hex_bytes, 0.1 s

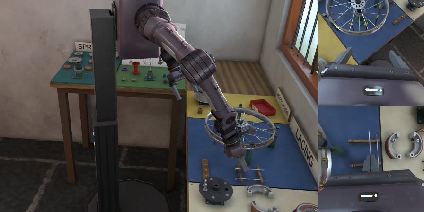R 383 902 1090, 48 85 -20, -4 -21 -98, 1. L 165 776 1474, 45 76 -47, -72 0 -69, 110. Base. Camera 952, 2 50 87, 100 -4 0

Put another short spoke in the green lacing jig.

88081F6E985582276EFFF800800800800800800000800800800
